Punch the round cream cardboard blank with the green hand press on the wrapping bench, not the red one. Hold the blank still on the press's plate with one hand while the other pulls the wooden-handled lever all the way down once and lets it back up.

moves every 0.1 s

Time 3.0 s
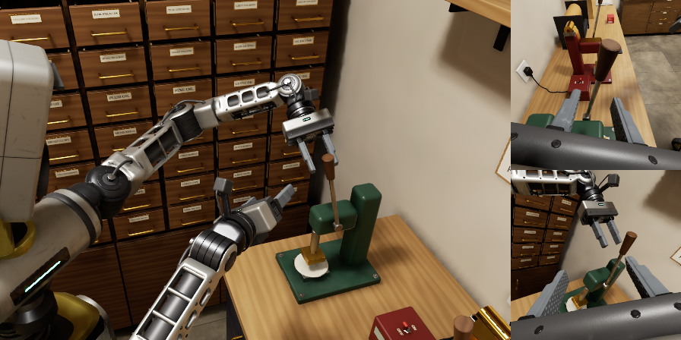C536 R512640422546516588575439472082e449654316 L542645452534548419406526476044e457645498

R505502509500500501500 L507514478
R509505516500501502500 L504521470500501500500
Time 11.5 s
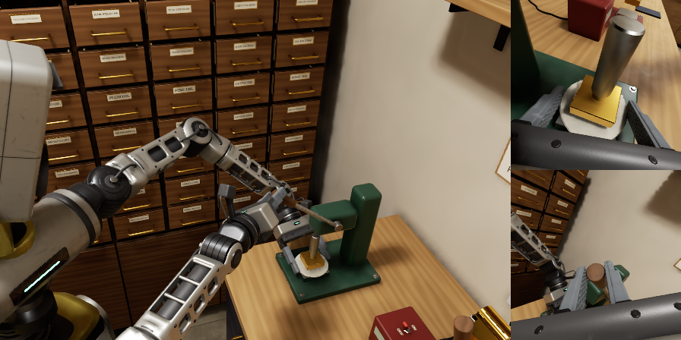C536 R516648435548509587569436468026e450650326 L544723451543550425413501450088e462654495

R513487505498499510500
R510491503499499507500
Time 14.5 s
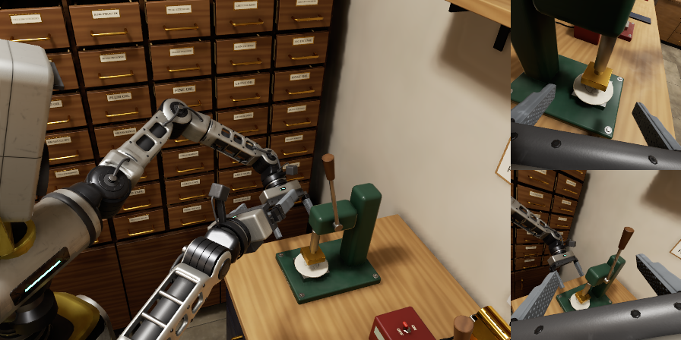C536 R510640416546516587577443471110e447642308 L534708469543551425413500450110e449644501

hold
hold
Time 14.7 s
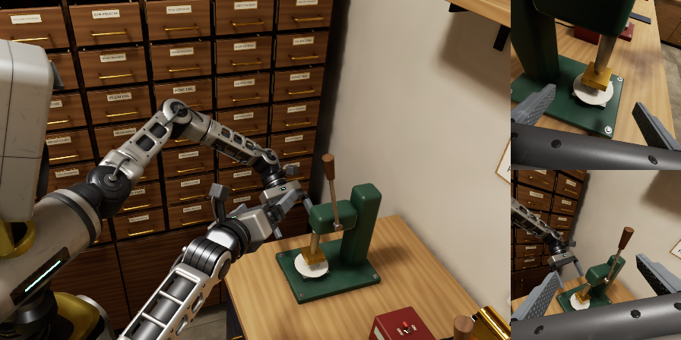C536 R510640416546516587577443471110e447642308 L534708469543551425413500450110e449644501

done
